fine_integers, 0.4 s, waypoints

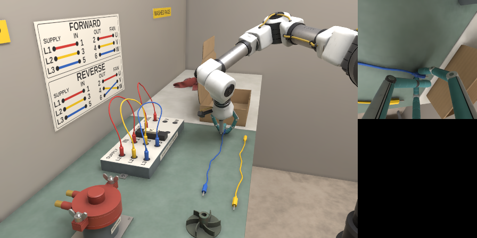R 435 -398 13, 0 -55 -84, 0 -84 55, 20, tips 0 28 181, 10 2 199, -11 3 199. Base. Camera 313 638 514, 27 -88 -40, -96 -29 0
43518,-39831,1289,25646,-71,-39,2003,0,2775,18119,1018,250,19913,-1066,281,19881,0,0,0

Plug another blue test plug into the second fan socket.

46182,-39000,7394,26901,-3167,1357,503,0,2768,18117,-157,-18,19533,84,-73,19550,-4,-1,0
